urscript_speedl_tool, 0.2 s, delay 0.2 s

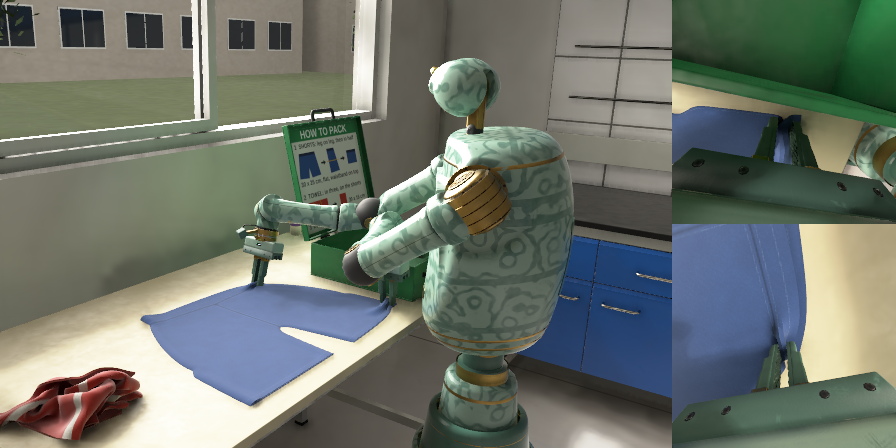R -206 666 1768, -16 97 -21, -81 -1 58, 10. L 160 669 1659, 7 99 9, 82 0 -58, 19. Base. Camera 684, 1 27 96, 100 -3 0

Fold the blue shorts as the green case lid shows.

speedl(in_tool([0.000, 0.000, 0.000, 0.00, 0.00, 0.00]), a=5) # right
rq_move(243) # right
speedl(in_tool([-0.001, -0.009, -0.001, 0.00, 0.00, 0.00]), a=5) # left
rq_move(232) # left
set_base([0.000, 0.000, 0.00])
